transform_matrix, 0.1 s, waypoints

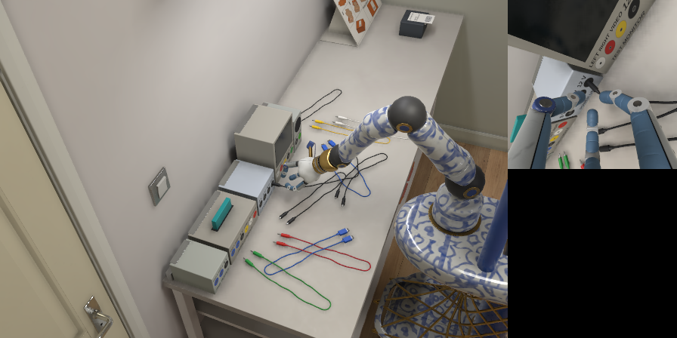R 613 45 911, 73 1 -68, -68 -1 -73, 25, tips 0 -20 147, 18 10 146, -18 10 146. Base. Camera 68 1230 2287, 35 -61 -71, -90 -43 -8
matrix: 0.019 -0.684 0.729 0.613 -1.000 -0.013 0.014 0.045 0.000 -0.729 -0.684 0.911; gripper: 0.025; thumb: 0.000 -0.020 0.147; index: 0.018 0.010 0.146; middle: -0.018 0.010 0.146
base: 0.000 0.000 0.000

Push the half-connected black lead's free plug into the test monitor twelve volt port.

matrix: 0.090 -0.702 0.707 0.597 -0.996 -0.064 0.064 0.030 0.000 -0.709 -0.705 0.926; gripper: 0.015; thumb: 0.000 -0.017 0.146; index: 0.014 0.008 0.145; middle: -0.014 0.008 0.145
